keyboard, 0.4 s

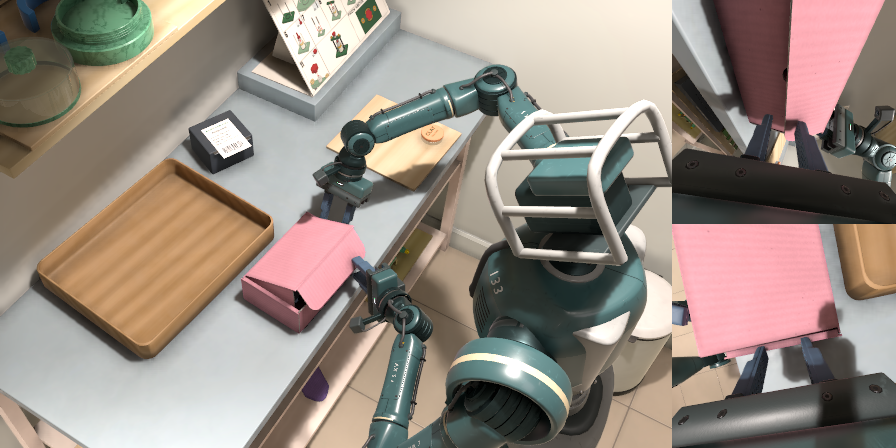R 16 1353 1113, -22 93 -31, -82 0 58, 44. L 68 1358 987, -48 29 83, -8 -96 28, 30. Base. Camera 2290, 1 77 63, 100 -1 0

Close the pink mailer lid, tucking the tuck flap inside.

L> a12 r20 w9 i1 j1 z3
